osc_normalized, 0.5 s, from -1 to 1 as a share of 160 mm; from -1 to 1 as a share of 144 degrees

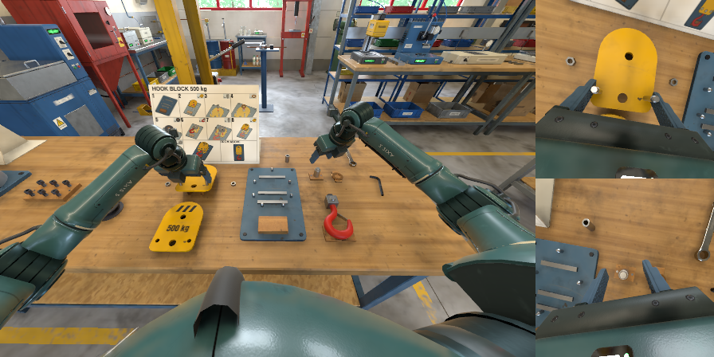R 581 -304 947, 41 8 -91, 19 -98 1, 60. L 571 143 933, 40 -7 -91, -21 -98 -2, 95. Base. Head -11 44. Camera 111 -15 1337, 71 -14 -69, -19 -98 0

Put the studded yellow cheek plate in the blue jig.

[-0.003, 0.003, -0.002, 0.000, 0.000, 0.000, -0.10, -0.185, -0.570, 0.156, -0.002, -0.002, 0.001, -0.49, 0.000, 0.000, 0.000, 0.000, 0.000]
